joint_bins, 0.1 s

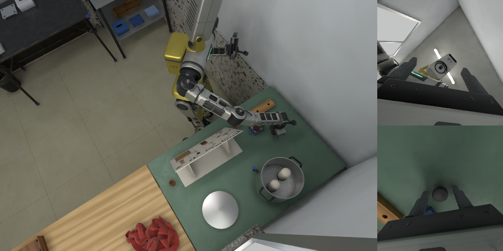R joints 74 16 -105 42 -86 65 -6, 570 -181 22, 0 0 -100, 54 -84 0, 60. L joints -31 -3 7 128 -28 82 3, 219 149 366, 10 -47 88, -10 87 47, 110. Torso joints 463. Base. Camera 365 -840 1525, -20 35 -92, 95 29 -10

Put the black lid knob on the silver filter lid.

128 128 128 128 128 128 128 55 128 128 128 128 128 128 128 255 128 128 128 128
